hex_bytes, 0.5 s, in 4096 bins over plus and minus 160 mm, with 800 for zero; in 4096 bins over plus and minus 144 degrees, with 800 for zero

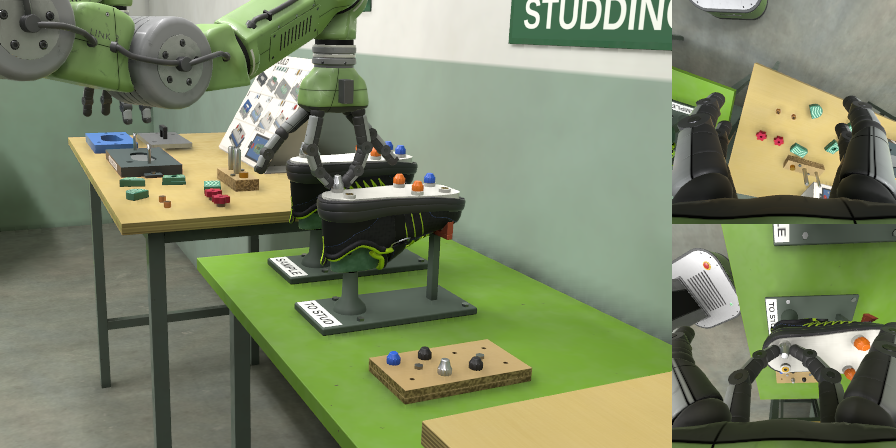R -2 198 1075, 0 100 0, 92 0 39, 126, tips 18 -99 131, 18 104 128, -18 14 148, -18 -12 148. L -392 154 1401, 0 100 0, -69 0 72, 126, tips 18 74 147, 18 -74 147, -18 -74 147, -18 74 147. Base. Camera 1159, 0 24 97, 100 -2 0

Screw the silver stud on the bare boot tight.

80483E8038007FD8DB00080080080080080080080089983E80074B844800804801800800800000800800800800800800800800800800800800800800800
